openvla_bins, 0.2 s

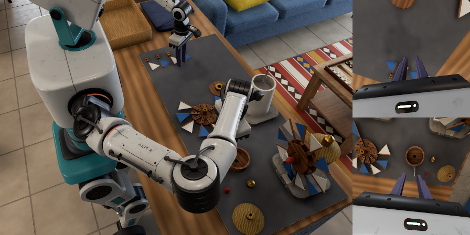R 161 90 925, 0 61 79, 38 73 -56, 38. L 24 -259 1305, 1 61 79, -55 66 -51, 26. Base. Camera 1770, -1 -61 -79

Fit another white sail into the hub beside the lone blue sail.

128 128 128 128 128 128 76 111 105 149 129 154 161 52 128 128 128
